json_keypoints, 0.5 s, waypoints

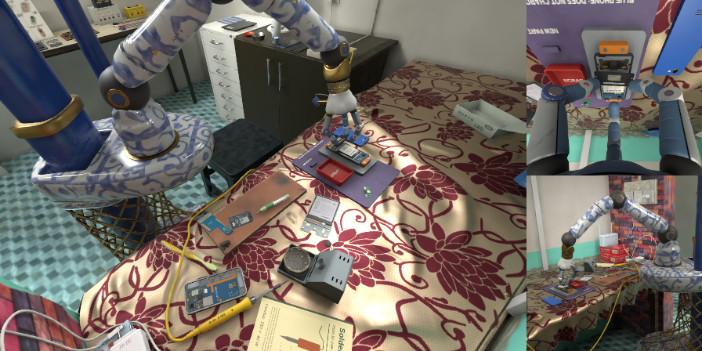R 649 7 78, 21 -24 -95, 97 19 16, 42, tips 0 -32 145, 25 18 146, -20 11 143. Base. Camera 385 -590 541, 0 71 -71, 100 -6 -6
{"arm": {"points": [624.1, 35.9, 192.3, 618.9, 1.2, 73.4, 678.6, 12.8, 83.4], "thumb": [0.0, -32.0, 145.5], "index": [25.3, 18.3, 145.7], "middle": [-20.5, 11.2, 142.9]}, "base": [0.0, 0.0, 0.000]}

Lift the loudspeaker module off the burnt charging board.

{"arm": {"points": [661.9, -6.4, 176.9, 665.2, -43.5, 60.4, 710.5, -32.1, 67.6], "thumb": [0.0, -25.7, 143.5], "index": [19.1, 10.7, 143.0], "middle": [-20.5, 11.1, 142.9]}, "base": [0.1, 0.1, 0.000]}
